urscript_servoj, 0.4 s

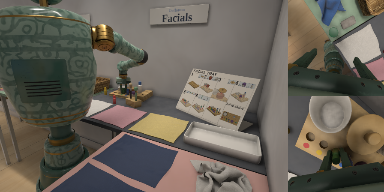R joints 61 54 -76 77 96 -83 44, 497 -401 41, 4 0 -100, 5 -100 0, 24. L joints 96 25 -94 122 121 -104 130, 344 59 227, 0 0 -100, 0 -100 0, 110. Torso joints 375. Base. Camera -855 -193 448, 91 -26 -31, -27 -96 1
servoj([1.0625, 0.9496, -1.3197, 1.3414, 1.6827, -1.4406, 0.7605]) # right
rq_move(200) # right
servoj([1.6711, 0.4393, -1.6462, 2.1262, 2.1118, -1.8209, 2.2606]) # left
rq_move(0) # left
set_torso([0.375])
set_base([0.000, 0.000, 0.0000])

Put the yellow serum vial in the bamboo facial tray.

servoj([1.0705, 0.9575, -1.3184, 1.3562, 1.6910, -1.4551, 0.7714]) # right
rq_move(182) # right
set_base([0.000, 0.000, 0.0001])
